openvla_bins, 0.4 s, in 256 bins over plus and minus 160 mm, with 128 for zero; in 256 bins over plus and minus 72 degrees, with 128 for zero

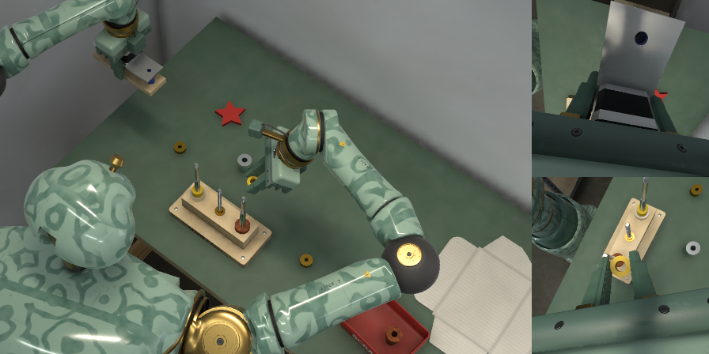R -24 8 1566, -57 42 71, -1 -87 50, 23. L -283 -232 1675, -4 50 87, 60 -68 42, 48. Base. Camera 1578, 4 -50 -86

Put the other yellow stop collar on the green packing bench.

154 135 210 128 128 128 0 128 128 128 128 128 128 87 128 128 128
